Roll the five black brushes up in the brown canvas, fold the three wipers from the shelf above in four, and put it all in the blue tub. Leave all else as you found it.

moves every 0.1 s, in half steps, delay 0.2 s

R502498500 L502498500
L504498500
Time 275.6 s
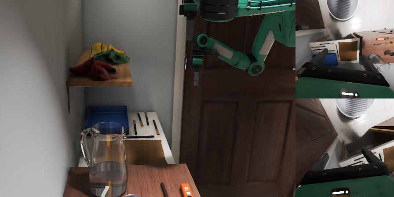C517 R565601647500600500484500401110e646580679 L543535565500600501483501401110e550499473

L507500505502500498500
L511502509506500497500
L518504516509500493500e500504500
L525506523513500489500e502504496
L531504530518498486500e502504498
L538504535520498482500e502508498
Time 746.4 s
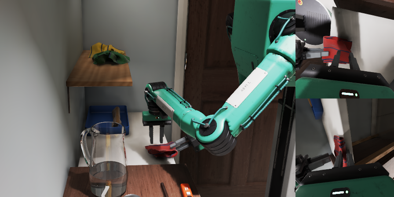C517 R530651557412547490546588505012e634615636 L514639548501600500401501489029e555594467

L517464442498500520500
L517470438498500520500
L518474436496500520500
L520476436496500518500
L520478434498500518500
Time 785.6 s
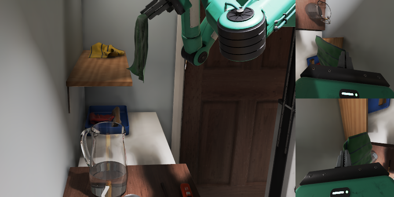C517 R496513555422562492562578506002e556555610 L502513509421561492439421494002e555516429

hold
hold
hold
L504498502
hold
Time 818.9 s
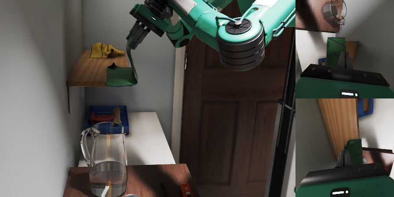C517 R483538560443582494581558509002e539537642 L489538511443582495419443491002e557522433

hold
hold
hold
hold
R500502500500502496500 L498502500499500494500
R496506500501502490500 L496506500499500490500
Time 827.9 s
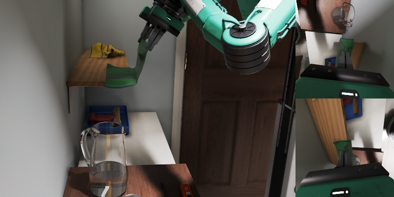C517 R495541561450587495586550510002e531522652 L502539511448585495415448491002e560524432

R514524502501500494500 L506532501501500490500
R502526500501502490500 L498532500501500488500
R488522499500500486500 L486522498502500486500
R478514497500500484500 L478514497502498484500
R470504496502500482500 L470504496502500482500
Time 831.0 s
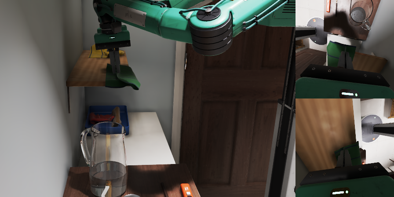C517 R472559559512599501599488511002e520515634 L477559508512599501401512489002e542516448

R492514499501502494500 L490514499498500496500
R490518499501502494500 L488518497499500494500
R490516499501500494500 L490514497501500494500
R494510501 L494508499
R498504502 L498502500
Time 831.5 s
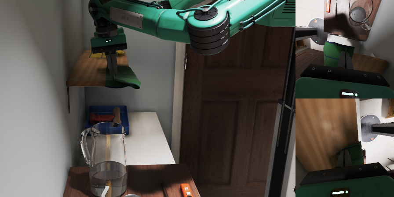C517 R470562559516599501598484510002e519515631 L475562508516599501402516489002e541516451

hold
hold
hold
hold
L502500498
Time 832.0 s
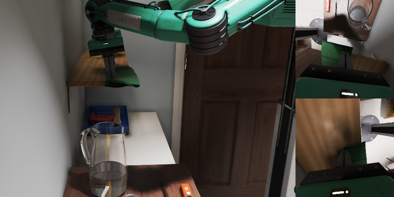C517 R468564559517599502598483510002e519515630 L474563508517599502402517489002e540516452

hold
hold
hold
R502498502502500498510 L502498500500500500510
R502498502500500498508 L502498500500500500508
R500496498500500500500 L502496500
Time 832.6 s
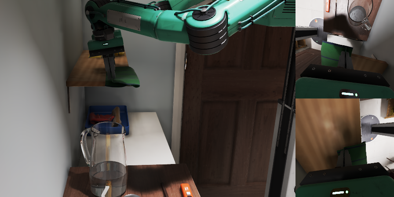C517 R468564559517598502598483510006e519515630 L474564508517599502402517489002e540516452

hold
R502496500500500500511 L502498500500500500511
L502498500
R502496500500500500511 L502496502500500500511
R498494500500500502500 L498492502
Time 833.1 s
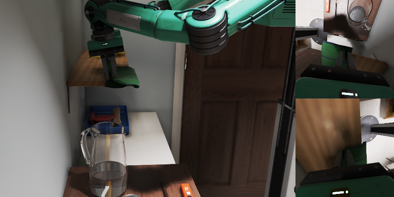C517 R468563559518598502598482510021e519514629 L473564507517599502402517489021e540516452

R496490500500500504503 L496490500500500502503
R494484499499500506500 L494486499500500504500
R492480499499500506503 L492480497499500506503
R492478503499500508500 L493476495501498508500
R495476507499500512504 L497476492503494510503
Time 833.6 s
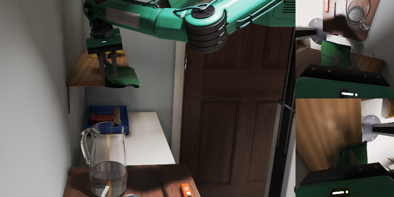C517 R466561558515599502598485510030e518514629 L472561507515599502402515489030e539515452

R499474512500500514500 L503474488507490511500
R502472516500498516503 L510472483511484511504
R506470517498498518500 L513472479515478512500
R508470521498500520503 L515470478517476512503
R508472521498500520500 L517472478517476510500
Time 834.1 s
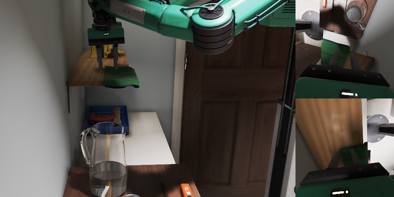C517 R465554561503600501599497511037e518512634 L471554504505600509402507480037e543515446

R508472521498500520500 L514472480517476512500
R508476519498500516500 L512476481515480510500
R506482515499500512500 L512480485511484507500
R503488508499500508500 L507486493507490505500
hold
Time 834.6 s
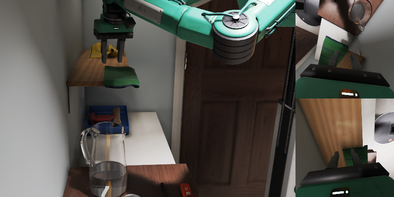C517 R466548566485599499598515511040e521511645 L475548498491597523408501460040e553518434

L502498500
hold
hold
L504498500500502502500
R506496503500500502503 L504500498502506504504
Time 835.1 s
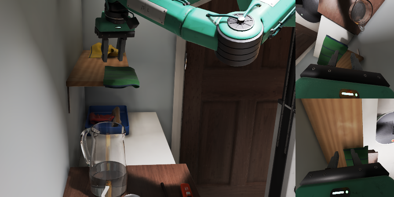C517 R466547567483599499598517511040e522511647 L475547497489596525410501457040e555519432

R506498503 L504500496503512506500
R506500503500500504500 L504500496505516509500
R506498503499500506500 L507502495505522511500
R507498505499500506500 L509504493507526511503
R507500505499500506500 L509504491509528513500
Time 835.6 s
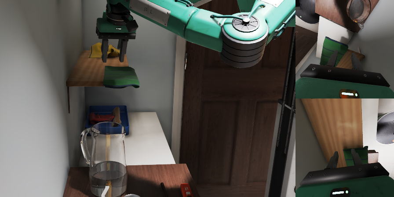C517 R467547567481598498598519511043e522511648 L475547496487595529406497467044e557520430

R507500505499500508503 L507504491508528515500
R507498505499500508500 L507504491508528515500
R509498505499500506500 L507504493509530513504
R507500505499500506500 L507504493509530513500
R507500505499500508503 L507504493508528515500
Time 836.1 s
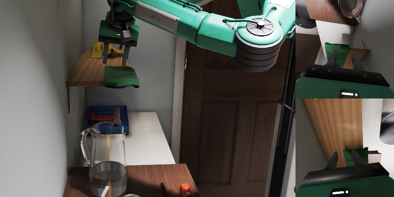C517 R468547568474597498596526510046e524512651 L477549494484590540401486492051e563521426

R507498505499500508500 L507504491508528515500
R509498505499500506500 L509504491509528513504
R509500505499500506500 L509504493509528513500
R507500505499500506500 L507502493508528515500
R507498505499500508500 L507504493508528515500
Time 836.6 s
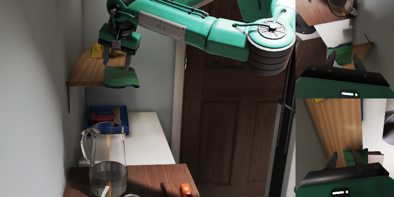C517 R470547569468595497594532510049e526513654 L478551491486584552405473518055e568522422

R507500505499500508503 L507506493508528515500
R508500503499500506500 L507506495508526517500
R507498505499500506500 L506508497506524519503
R509498505499500508500 L506510499506524521500
R509500505499500508500 L506510503507524523500
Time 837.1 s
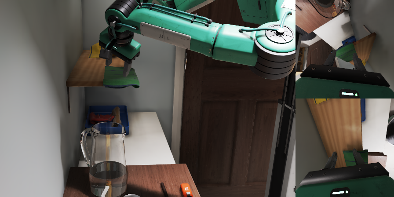C517 R471547570462593496592538510052e528514656 L480552489488578562418457538055e572524421

R507500505499500508500 L506510503507522523500
R507500505499500508500 L506510503507522523500
R509500505499500506500 L506510501507522523500
R507498505499500506503 L506512501507522523500
R507498505499500508500 L504512500507524523500
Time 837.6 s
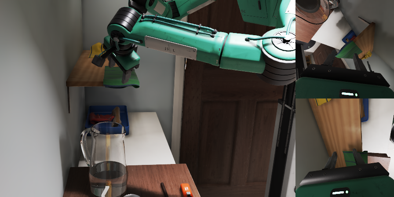C517 R473548571456590496589544510052e530515659 L481556489487570570440438550058e576527421

R509500507499500508500 L506512503507524523503
R509500507499500508500 L506510503507522523500
R509500505499500508500 L506510503507522523500
R507500505499500506500 L506510503508520521500
R505498505500500504500 L506508501506518517500
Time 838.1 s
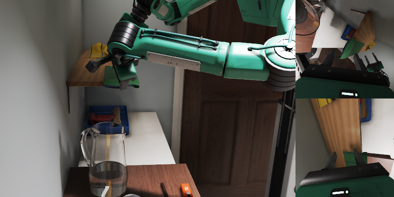C517 R475548572449586495586551509055e533516662 L481559489488562578467424556061e578531423

R506498503500500504500 L504506500505514513500
R506500503500500504500 L502504502503510510500
L504502502501506506500
L504498500
hold
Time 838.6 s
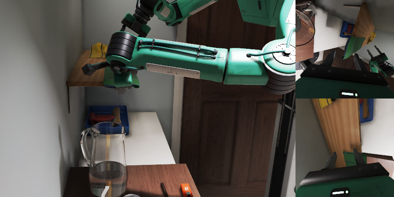C517 R476548573446584494584554509055e534517664 L482562489491557582485418555061e578533426

hold
hold
Re505514493
Re518546480
Re532572468
Re537578458
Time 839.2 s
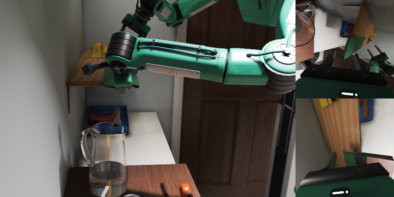C517 R476548573446584494584554509055e535518663 L482562489492557582485418555061e578533426

Re540574452
Re540570448
Re541568442
R502500500e542566434
Re543562429 L502498502
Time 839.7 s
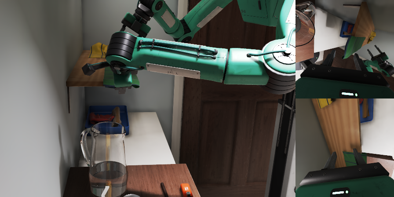C517 R476548573446584494584554509055e545537653 L482562489492557582485418555061e578533426

Re543554425
Re538542434
hold
hold
R502498504
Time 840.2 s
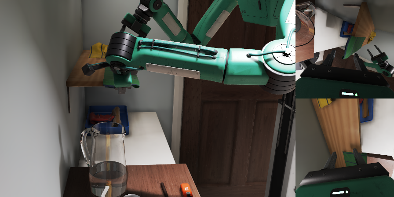C517 R476548573446584494584554509055e557553634 L482562489492556582485418555061e578534426

hold
hold
R511500507499500506503 L503504508502500502496
R522500515499498512505 L502510518503502506500
R536504522498498518500e550518534 L503516529503504508500
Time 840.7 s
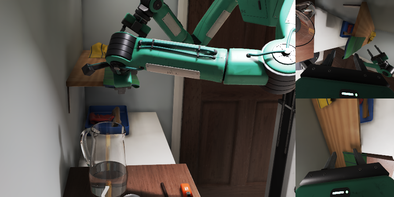C517 R476548573446584494583555509055e557554634 L482562489492556582485418555060e578534426

R543506529497500522500 L502520536503506510500
R545510529497500522500 L501518542503504508500
R543514527497500522500 L499512546501502506500e487510521
R542520523498500520500 L496506548502502502497e484506520
R540522519498500520500 L496500550
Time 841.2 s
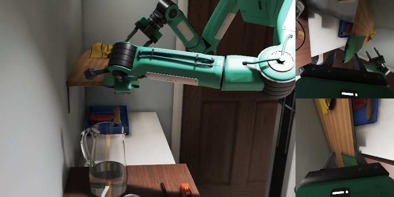C517 R486550579432573493572569508060e572558644 L482567498491553584494415553057e578538430

R536518516498500516500 L495498544500500500496
R531514514499500512500 L498496534500500502496
R521510509499500510500 L500494520
R512506503 L501494506500500500496
R506502501 L502494498
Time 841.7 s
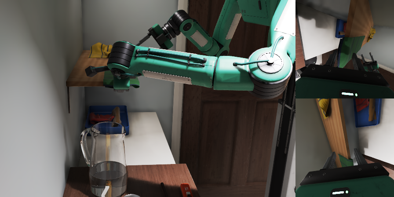C517 R495555584421561491561579506060e590558655 L481567509491552585495415552050e575540435

L503494494500500500496
L503492494
L505492495500500500496
L504494496
L502494498500500500496
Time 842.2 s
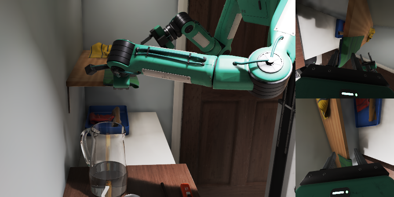C517 R496556584421560491560580506060e593558656 L480566509491552585495415552038e575539435

L502494500
L502496500498500500496
L502496502
L502496502500500500496
L504496502
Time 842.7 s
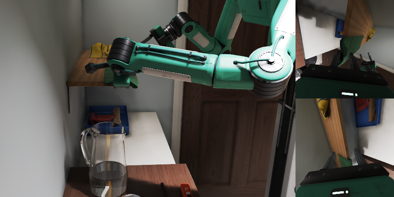C517 R496556584421560491560580506060e593558656 L481565508491553584495415553030e575539434

L504496500500500500496
hold
L502498500500500500496
hold
L502498502500500500496
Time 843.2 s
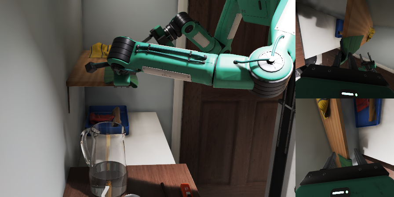C517 R496556584421560491560580506060e593558656 L481564508491553584494415553018e575539434

hold
L502498500500500502496
hold
L504498500500500500496
hold
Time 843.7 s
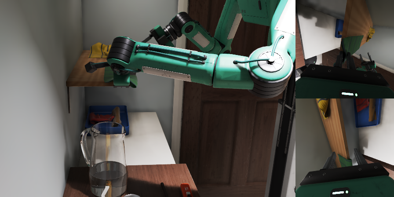C517 R496556584421560491560580506060e593558656 L481564508491553584495415553014e575539434

L502498502500500500497
L502498500500500500505
L502498500
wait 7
L502492502496500500500
L502486504492498499500
L503480508488500499500
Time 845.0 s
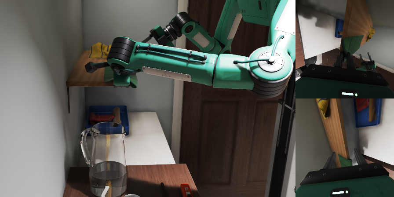C517 R496556584421560491560580506060e593558656 L481564508491553584495415553013e575539434

L503474510484500498500
L500466514480500498500
L500462516476500497500
L500464520474500497500
L501466522472500497500
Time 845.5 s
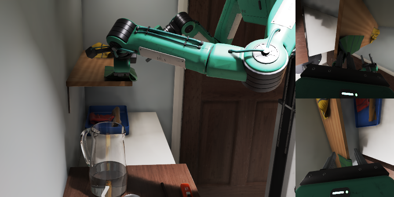C517 R496556584421560491560580506060e593558656 L480558511492565576493424565013e571535433

L501468526470500496500
L500468530470500496500
L500472532470500496500
L498476532468500496500
L498480534468500496500
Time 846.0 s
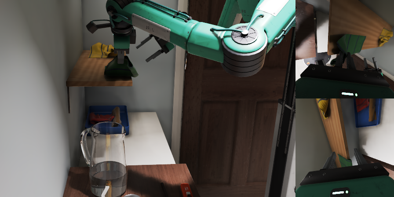C517 R496556584421560491560580506060e593558656 L480549518494583555491445583013e559526435

L498482534470500496500
L498486534470500496500
L498488536468500496500
L500492536470500496500
L500496536472500499500
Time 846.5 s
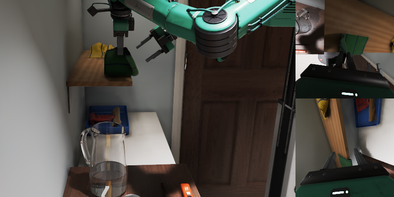C517 R496556584421560491560580506060e593558656 L479545527497596528490472595013e544517445

L498500536474500499500
L498502536476500497500
L498506538478500497500
L500510538482500498500
L498510532484500498500
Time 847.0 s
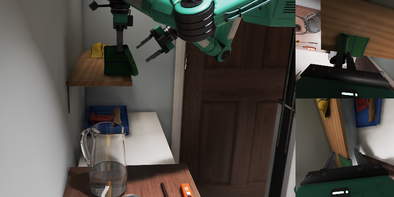C517 R496556584421560491560580506060e593558656 L477545537500600503489497599013e533510461

L499508524488500499500e482476536
L502506518492500501500e483472522
L503504512494498501500e488478517
hold
L502498500500500500500
